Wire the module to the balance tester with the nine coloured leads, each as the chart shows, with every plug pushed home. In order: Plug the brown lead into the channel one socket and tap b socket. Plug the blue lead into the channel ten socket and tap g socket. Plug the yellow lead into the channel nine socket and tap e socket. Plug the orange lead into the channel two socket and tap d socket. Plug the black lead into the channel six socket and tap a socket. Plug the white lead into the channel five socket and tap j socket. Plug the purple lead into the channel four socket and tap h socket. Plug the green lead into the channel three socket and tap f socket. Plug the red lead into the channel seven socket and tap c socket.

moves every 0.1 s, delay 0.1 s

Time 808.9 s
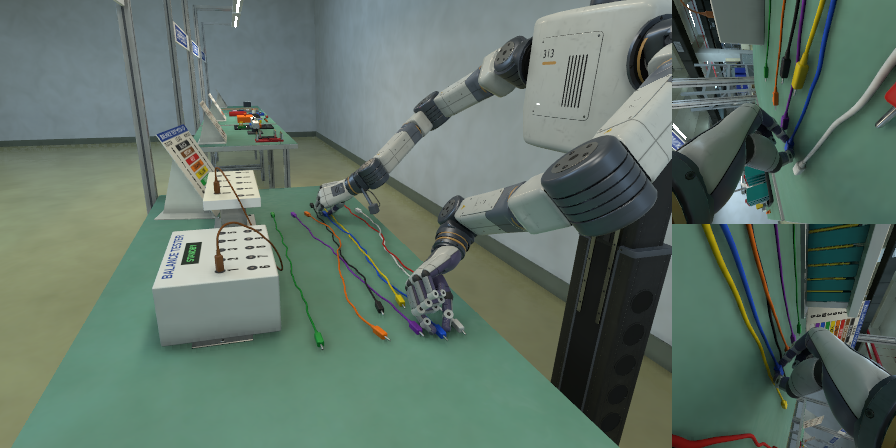C519 R490601574476569568406499467005t514532624i516560625m506544574r490540566l478539560e576525600 L543601410518569430597500525003t515466624i516440625m506457574r490460566l479461560e579531378

Rt501505500i500495500 Lt501497499i501503499
R500498501t501503499i500497499 L499497500t501492497i501509497m500500498r500500498l500499498
R499493501t501510497i501490497m500500498r500500499l501500498 L499493500t502486495i503514494m500500497r500500497l500500497e497494499
R499484501t502517495i503484494m500500497r500500497 L499484500t502485494i503514494l501500497e496489496
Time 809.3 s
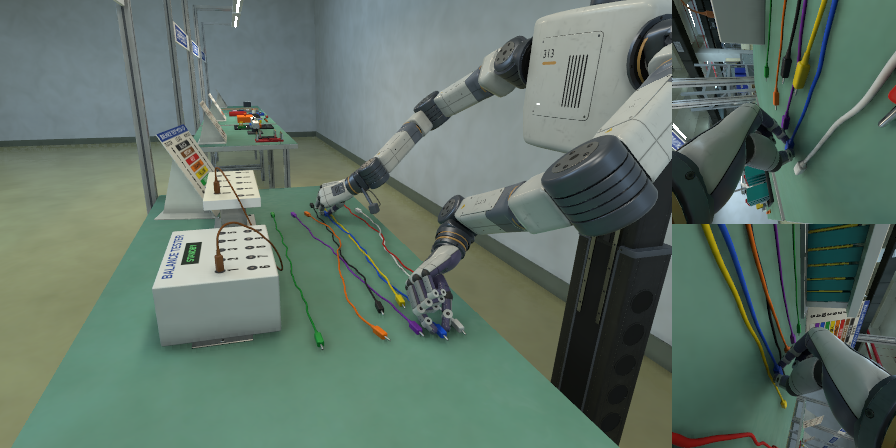C519 R491601574476569568406500467002t514533625i516557626m506544574r490540566l478539560e576525600 L543601410518569430597500525001t515465624i516442625m506456574r490460565l479461559e579531378

R500478500t502519494i503482493l501500497 L500478500t502484495i503515494m500500497r500500497l501500497
R501483500m500500497r500500497 L501483500m500500497r500500497
Rm500500497r500500497l501500497 Lt501485495m500500497l500500498
R500499500m500500497r500500497 L500499500m500500497r500500497l500500498
